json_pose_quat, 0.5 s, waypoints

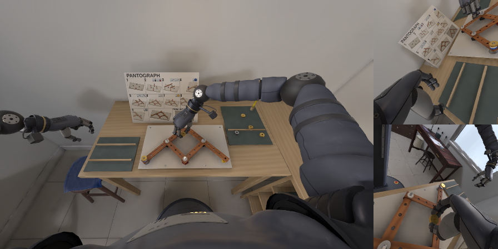R 469 -47 111, 0 0 -100, -41 91 0, 18, tips 15 31 124, 23 64 125, 6 64 125, -10 43 56, -22 42 51. L 502 413 152, 0 0 -100, -74 68 0, 41, tips 15 -19 124, 24 -75 125, 6 -75 125, -10 -40 65, -21 -39 59. Base. Head -9 53. Camera 124 -11 642, 60 -9 -80, -15 -99 0
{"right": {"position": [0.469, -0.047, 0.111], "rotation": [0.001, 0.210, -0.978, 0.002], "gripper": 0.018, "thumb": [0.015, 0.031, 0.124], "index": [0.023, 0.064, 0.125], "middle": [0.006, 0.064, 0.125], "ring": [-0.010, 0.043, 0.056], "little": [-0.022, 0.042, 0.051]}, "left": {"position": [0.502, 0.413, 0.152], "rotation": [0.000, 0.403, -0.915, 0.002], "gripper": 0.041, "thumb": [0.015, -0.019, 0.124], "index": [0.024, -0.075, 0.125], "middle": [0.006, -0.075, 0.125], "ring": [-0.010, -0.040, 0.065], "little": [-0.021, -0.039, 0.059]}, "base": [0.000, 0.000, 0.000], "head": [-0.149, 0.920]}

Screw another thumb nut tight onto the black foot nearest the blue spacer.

{"right": {"position": [0.472, 0.042, 0.109], "rotation": [-0.001, 0.328, -0.945, 0.000], "gripper": 0.003, "thumb": [0.016, 0.053, 0.116], "index": [0.022, 0.053, 0.121], "middle": [0.006, 0.053, 0.120], "ring": [-0.010, 0.043, 0.055], "little": [-0.021, 0.041, 0.052]}, "left": {"position": [0.501, 0.413, 0.152]}, "base": [0.000, 0.000, 0.001]}
